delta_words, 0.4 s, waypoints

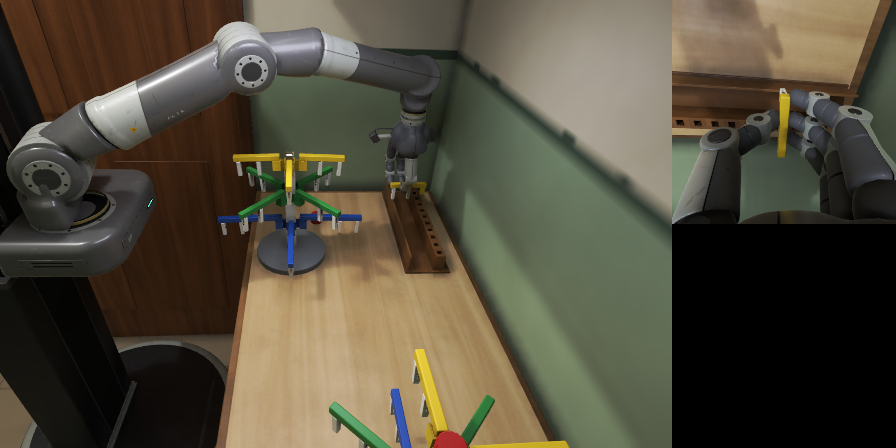R 203 541 964, 2 100 7, -10 -7 99, 7, tips 0 -16 176, 30 14 178, 0 14 178, -30 14 178. Base. Camera 675, 2 58 81, 100 -4 0

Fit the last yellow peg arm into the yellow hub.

R up 3 tipaway 0 close 7t500514494i500493497m500493497r500493497 B500500500
